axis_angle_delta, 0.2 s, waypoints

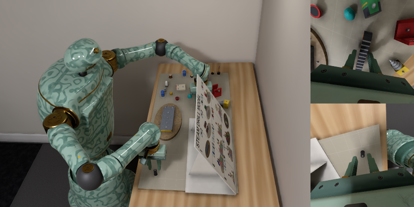R 467 -180 65, 0 -1 -100, -98 -18 0, 29. L 571 311 38, 0 0 -100, 94 33 0, 35. Base. Camera 835 -980 1152, -29 71 -64, 95 30 -10

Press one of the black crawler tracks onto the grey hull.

right position: 0.0 0.0 0.0; gripper: 3.0
left position: 0.0 0.0 0.0; gripper: 0.0
base: 0.0 0.0 0.0
